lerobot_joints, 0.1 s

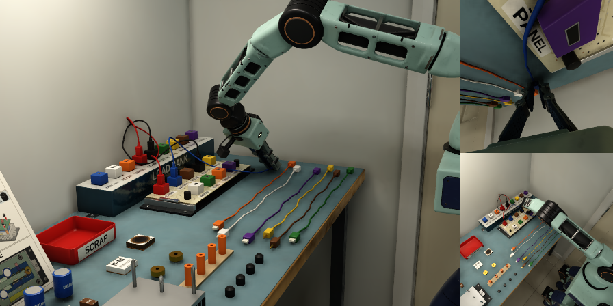R joints -9 70 -32 72 -17 54 -66, 568 -279 24, -22 -67 -71, 95 -32 1, 13. Torso joints 377. Base. Camera 20 1166 479, 41 -87 -27, -91 -42 -1
{"j1.pos": -9.5, "j2.pos": 69.8, "j3.pos": -32.1, "j4.pos": 71.6, "j5.pos": -16.8, "j6.pos": 54.0, "j7.pos": -65.6, "grip.pos": 9, "t1.pos": 376.8, "forward.pos": 0.0, "left.pos": 0.0, "turn_left.pos": 0.0}

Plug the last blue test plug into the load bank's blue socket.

{"j1.pos": -10.3, "j2.pos": 65.0, "j3.pos": -32.3, "j4.pos": 74.4, "j5.pos": -16.3, "j6.pos": 53.5, "j7.pos": -64.7, "grip.pos": 0, "t1.pos": 377.0, "forward.pos": 0.0, "left.pos": 0.0, "turn_left.pos": 0.0}
